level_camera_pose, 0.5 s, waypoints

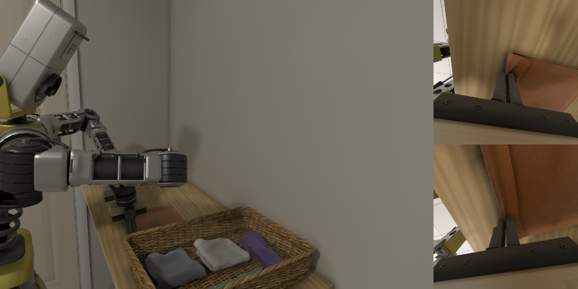R -268 512 896, 10 99 6, 88 -12 47, 5. L -347 510 1043, 10 99 6, 87 -12 47, 4. Base. Camera 532, 1 21 98, 100 -4 0
R433628474510599506588488547005 L413628511510599506587488547004 B500500500

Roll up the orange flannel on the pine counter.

R428628471502600500588498547000 L408626508502600502588498547004
